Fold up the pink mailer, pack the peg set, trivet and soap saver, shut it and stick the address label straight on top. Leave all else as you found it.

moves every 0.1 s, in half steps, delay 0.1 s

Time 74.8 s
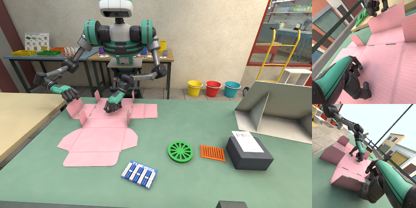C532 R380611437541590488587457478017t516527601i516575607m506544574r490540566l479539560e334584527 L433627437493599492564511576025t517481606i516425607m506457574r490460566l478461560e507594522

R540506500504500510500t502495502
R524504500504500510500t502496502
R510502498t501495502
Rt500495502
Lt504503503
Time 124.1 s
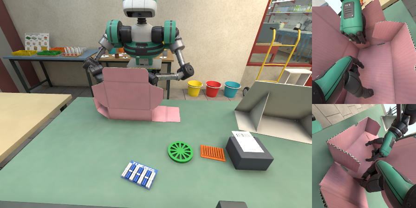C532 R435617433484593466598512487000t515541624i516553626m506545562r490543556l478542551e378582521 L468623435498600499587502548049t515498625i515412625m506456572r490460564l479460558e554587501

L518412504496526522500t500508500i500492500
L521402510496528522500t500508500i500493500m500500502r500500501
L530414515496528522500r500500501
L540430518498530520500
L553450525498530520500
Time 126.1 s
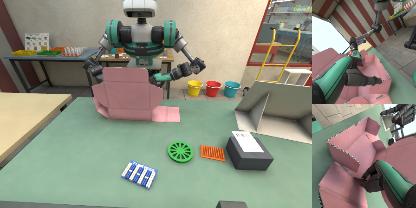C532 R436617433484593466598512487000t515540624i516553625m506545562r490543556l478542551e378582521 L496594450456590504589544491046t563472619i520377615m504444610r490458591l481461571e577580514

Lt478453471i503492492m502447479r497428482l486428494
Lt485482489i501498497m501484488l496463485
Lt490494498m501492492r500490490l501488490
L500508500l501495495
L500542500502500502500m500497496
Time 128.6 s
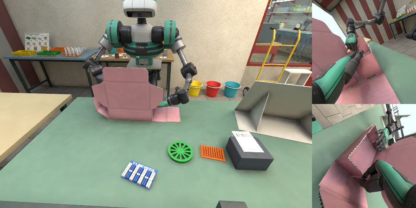C532 R436617433484593466598512487000t515540624i516553625m506545562r490543556l478542551e378582521 L492625439455587518588546497028t553395574i527357597m504347602r483356597l461377585e561586505

hold
Rt503515495i503485494 Lt500501502l499500499
R500502498t501505498i501495498 L500516502
R502492500t500499500i499500500 L500520502l499500500
R503460506t500499500i499501500 L500520502t502501502l500501501
R503426510506500497500t500499500i500502500 L502520504t503502502l500501501
R497414510513500491500t500498500 Lt505503502
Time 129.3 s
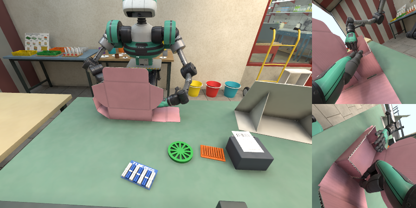C532 R436614434484593467598512487000t515538624i516555626m506545562r490543556l478542551e377582520 L491625439455587517588547497028t552395574i527357597m504347602r483356597l460377584e560587504

R487426509522500482500t500495500i499506500m500500502r500499501l500499501 Lt506503502
R478440506528498477500t500489500i499511500m500497504r500497503l500500503
R474450504530498477500t500485500i499516500m500499505r500498506l500499504 Lt506504502
R466454505530498475500t500483500i499517500m500499507
R454458506528498475500t500486500i499514500m500500506r500500503l501497504
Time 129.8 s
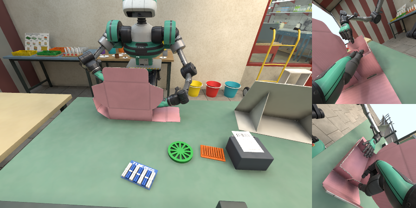C532 R433596437498599484599500490012t515528625i516566626m507543566r490540559l478541554e376577515 L492626439455587517588547497028t555395574i527357597m504347602r483356597l460377584e560587505

R431464513520498480500t500491500m500500505r500500502l501498503 Lt503503503l499500501
R411472518513500485500m500500503r500500502l501499503 Lt503503503
R400478522505500487500r500500502 Ll500502502
R403482519501500492500r500500502 Lt503503503l500501501
R439490512r500500502l500500501
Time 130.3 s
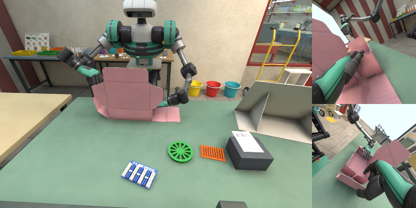C532 R415588442516599498598484490033t515514625i515580626m507543574r490540564l479539559e370573518 L492625439455588517588546497029t556396574i527357597m504347602r483356597l460377585e560586504

R476496502 Ll500501501
R500500498502498500500
hold
R502500498500500500500
Lt502502503
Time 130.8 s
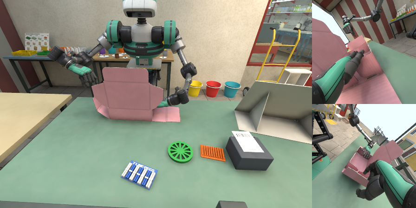C532 R407586443518598498598482490033t515513625i515580626m507543574r490540566l479539560e367571520 L492625439455587517588547497029t556397574i527357597m504347602r483356597l460378586e560586504

hold
hold
Lt502503503
R504502498 Lt503503502
Lt503502502l499500500
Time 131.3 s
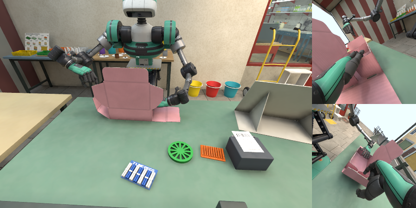C532 R407586443517598498598482490033t515513625i515580626m507543574r490540566l479539560e367571520 L492625439455587517588547497029t555396575i527357597m504347602r483356597l460378586e560587505

hold
Lt503502502
R502500498
hold
Rt500499500i501502500m500500501 Lt503503502
Rt500494501i501508501m499501512r500499505l500500501
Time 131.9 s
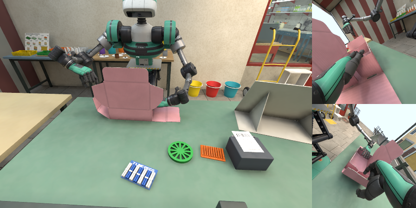C532 R407586443517598498598482490033t515513625i515580626m507543574r490540566l479539560e367572520 L492625439455587517588547497029t556396574i527357597m504347602r483356597l460377585e560587505

Rt500485501i503516501m498511533r499502527l501498514 Lt503503502
Rt500479499i505521499m498540546r496528550l499510538 Lt502502503l500500501
Rt500482497i505514498m498559535r496561547l494542546 Lt504503503
Ri503508498m500549516r498559525l492564525 Lt502502503
Ri501504499m500522501r501532504l492551502 Lt502503502l500500501
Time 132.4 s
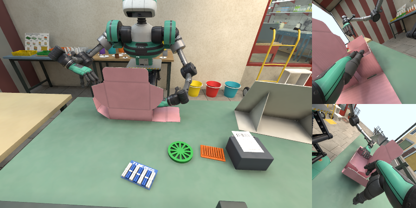C532 R407586443517598498598482490091t515490624i520602626m504591626r486582623l475565608e367572520 L492625439455587517588546497029t556396575i527357597m504347602r483356597l460377585e560587504

Rm500508500r501514498l499524494 Lt502503502
Rm500503499r500507498l501508496 Lt500502502
Lt499501502l500501500
Rm500501500r500502500l500502499 Lt494498503l500500499
Lt496499503
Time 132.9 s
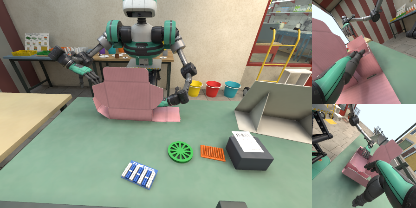C532 R407586443517598498598482490096t515488623i521605625m504606625r487606621l472604602e367572520 L492625439455588517588547496031t558398574i527357597m504347602r483356597l461378587e561587505

Lt500501502
Lt502503503
Lt501502503l499498497
Lt503502502l499498496
hold
Lt503502502l499498496
Lt503503503l498498495
Lt504503502l498497494
Ll498497493
Ll499496493
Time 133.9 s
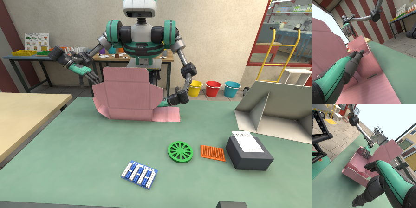C532 R407586443517598498598482490096t515488623i521605625m504607625r487607622l472604602e367572520 L492625439455588517588547497029t556396574i527357597m504347602r483356597l460376585e561587505

Lt502503502l499497493
Lt502503503l500499498
Ll501504503
Lt503503503l500502503
Ll500501502
